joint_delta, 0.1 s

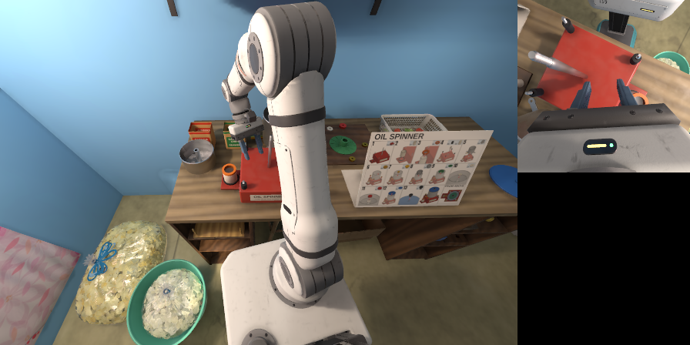R joints -8 24 106 -5 78 -8, 459 36 181, -46 -15 -88, -31 95 0, 48. Torso joints 505. Base. Camera -4 133 689, 59 -15 -80, -24 -97 0

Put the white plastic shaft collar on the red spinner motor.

R541546426472524454500
